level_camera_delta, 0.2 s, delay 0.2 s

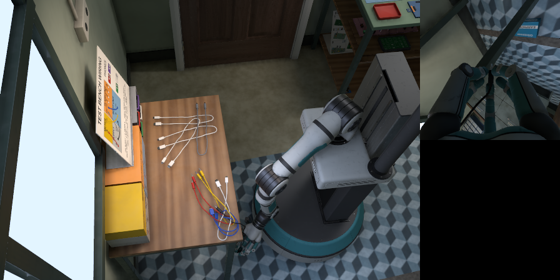R 132 1968 520, -54 59 -60, 66 -14 -73, 24, tips 0 -19 146, 18 -6 147, 12 16 147, -12 16 147, -19 -6 147. Base. Camera 2360, 0 87 50, 100 0 0

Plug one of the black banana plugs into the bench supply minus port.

R500500500500500500486t500508500i491503499m495494500r504493500l508503500
